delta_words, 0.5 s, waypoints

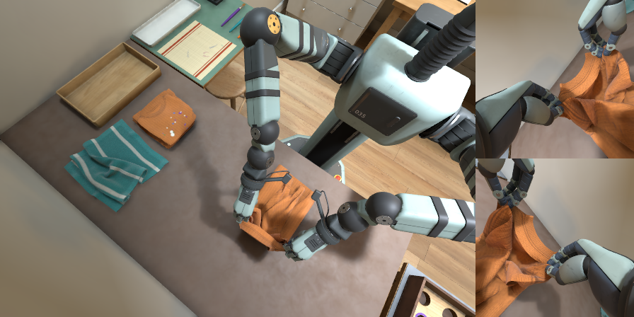R 74 703 100, 4 98 -18, -41 -15 -90, 0, tips 13 37 102, 17 48 105, 3 49 104, -10 44 102. L 195 691 15, -18 98 -3, 75 15 64, 0, tips 14 -39 102, 17 -49 105, 3 -46 104, -11 -43 102. Base. Camera 1616, 6 93 37, 100 -7 0

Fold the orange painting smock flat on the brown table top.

R left 1 down 1 near 2 tipaway 0t502515493i500489496m500495498r500500500 L left 1 down 2 near 2t501487494i500511496m501504498r500499500 B483500500
